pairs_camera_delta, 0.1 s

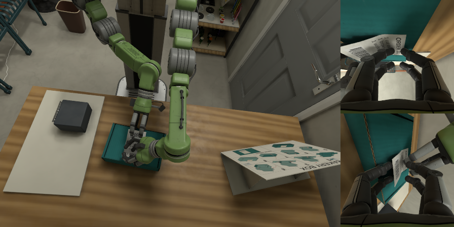R -137 78 740, -23 96 19, 1 20 -98, 27, tips 18 -17 144, 18 26 145, -18 26 144, -18 -17 144. L -163 153 704, -74 20 65, -16 87 -46, 12, tips 18 14 147, 18 -14 147, -18 -14 146, -18 14 146. Base. Camera 1637, 13 -43 -89

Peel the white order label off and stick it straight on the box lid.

R: position x=+0 y=-1 z=+1 rotation rx=+0.1 ry=+0.0 rz=+0.0 grip=+2 thumb thumb_x=+0 thumb_y=-2 thumb_z=+2 index index_x=+0 index_y=+0 index_z=+1 middle middle_x=+0 middle_y=+0 middle_z=+3 ring ring_x=+0 ring_y=-1 ring_z=+3 | L: position x=-1 y=+2 z=+7 rotation rx=+0.3 ry=+0.1 rz=+0.2 grip=+2 thumb thumb_x=+0 thumb_y=+1 thumb_z=+1 index index_x=+0 index_y=-1 index_z=+0 middle middle_x=+0 middle_y=+0 middle_z=+0 ring ring_x=+0 ring_y=+0 ring_z=+0 | base forward=+0 left=+0 turn_left=+0.0
